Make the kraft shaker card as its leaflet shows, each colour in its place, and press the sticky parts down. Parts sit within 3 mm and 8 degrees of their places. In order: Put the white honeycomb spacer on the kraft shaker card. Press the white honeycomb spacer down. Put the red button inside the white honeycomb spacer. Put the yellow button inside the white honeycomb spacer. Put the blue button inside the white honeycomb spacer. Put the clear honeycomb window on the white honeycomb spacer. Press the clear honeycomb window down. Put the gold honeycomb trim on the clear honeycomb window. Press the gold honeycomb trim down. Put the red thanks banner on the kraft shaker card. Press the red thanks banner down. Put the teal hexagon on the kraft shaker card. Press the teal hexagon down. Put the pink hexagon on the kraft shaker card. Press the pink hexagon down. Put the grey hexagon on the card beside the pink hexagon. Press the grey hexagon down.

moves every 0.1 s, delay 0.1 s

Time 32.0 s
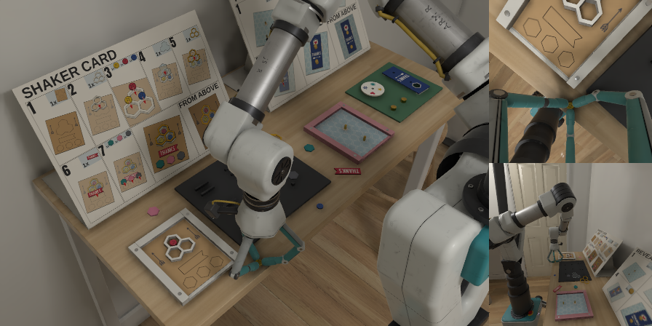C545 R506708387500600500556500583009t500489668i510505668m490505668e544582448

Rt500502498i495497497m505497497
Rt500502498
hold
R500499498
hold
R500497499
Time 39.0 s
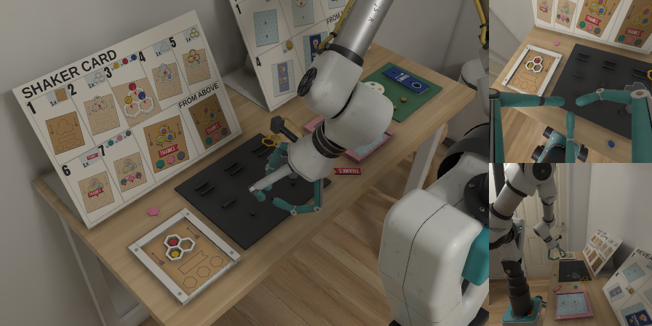C545 R510686412453587513575531558023t500482667i515509667m484509667e580558451

R555514517492510477500e546543546
R550517513492508477500e536551545
R541516509492506478500e526553539
R532515505492504479500e517547532
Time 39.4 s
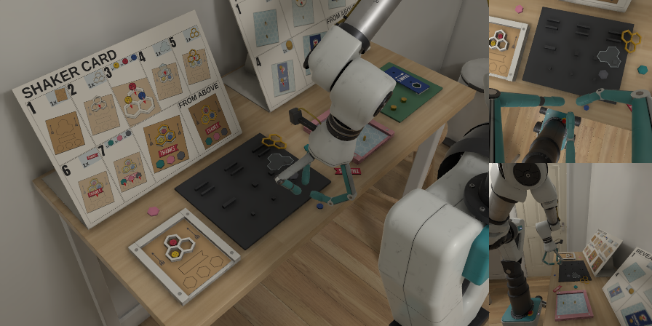C545 R530690418478597509588516546023t500482667i515509667m484509667e595568463

R523513504493503484500e511536521
R516511502495502489500e507524513
R510507501
R505504499499501497500
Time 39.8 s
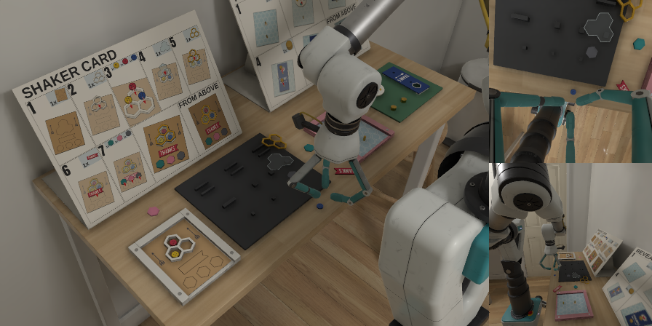C545 R540695420497600501591502541023t500482667i515509667m484509667e599580471

hold
hold
hold
R496504502e503512506
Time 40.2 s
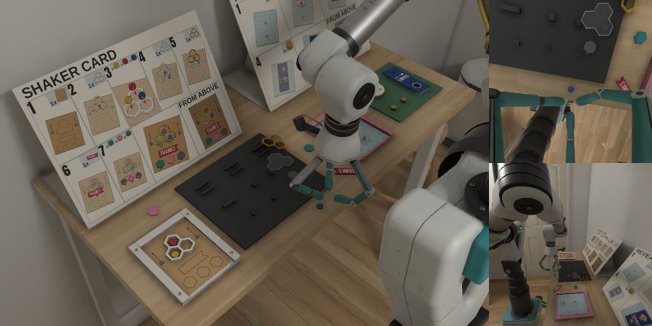C545 R542697420500600500591500540023t500482667i515509667m484509667e599581472

R493511504e500523510
R491519506e496526511
R492524505
R494523503
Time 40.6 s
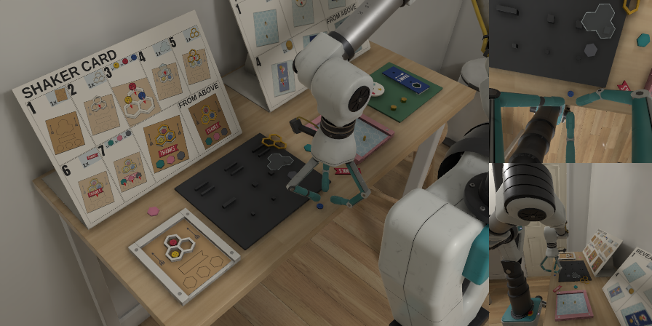C545 R540700421500600500591500540023t500482667i515509667m484509667e598586474

R497519500
R499513499
R500508499
R500504499
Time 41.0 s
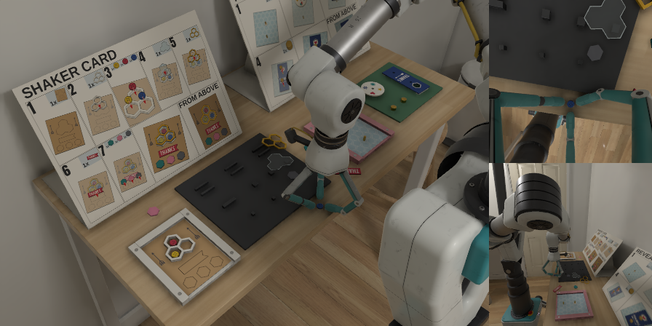C545 R539707422500600500591500540023t500482667i515509667m484509667e594591475

hold
hold
hold
Rt500504500i496498500m504498500
hold
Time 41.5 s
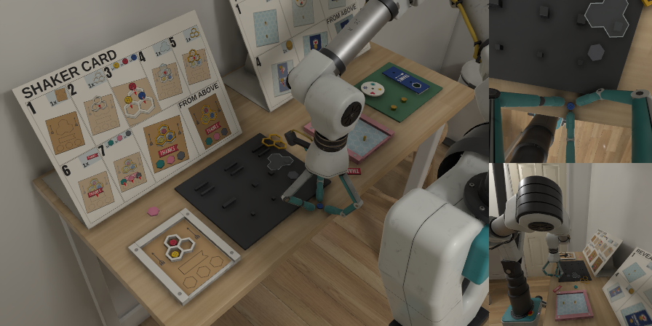C545 R539708422500600500591500540023t500482667i515509667m484509667e594592476

Rt500504500i496498500m504498500
Rt500504500i496498500m504498500
Rt500504500i496498500m504498500
Rt500504500i496498500m504498500
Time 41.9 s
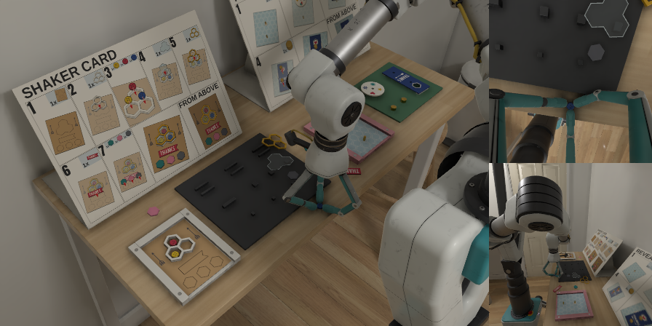C545 R539708422500600500591500540012t500487667i510506667m489506667e594592476

Rt500499500i500499500m501499500
Rt500502499i497498498m503498498
Rt500503498i496497497m504497497
Rt500504498i495498497m505498497
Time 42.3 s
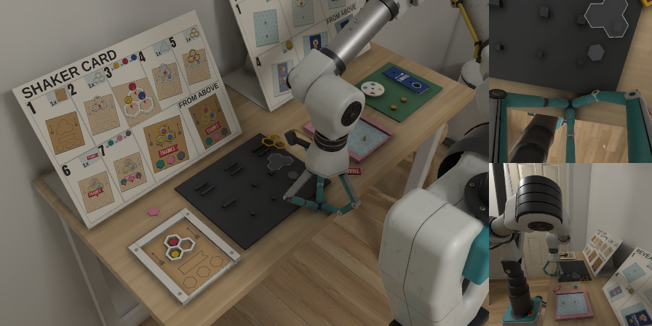C545 R539708422500600500591500540008t500489667i509505667m491505667e594592476

hold
R500499499t500503499i494497497m505497497
R500498499t500504498m506496496
R500496499i493496496m507496496
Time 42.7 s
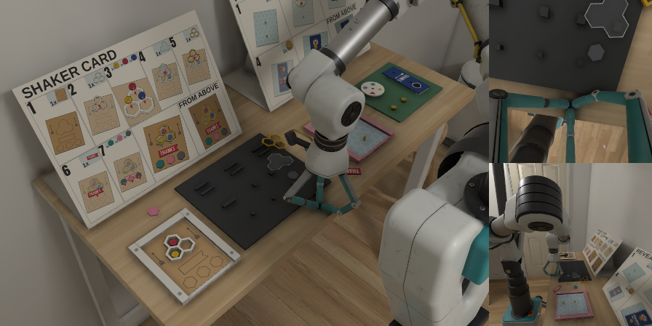C545 R539708422500600500591500540007t500490666i509505667m491505667e594592476

R500494498
R500490498
R500490498
hold
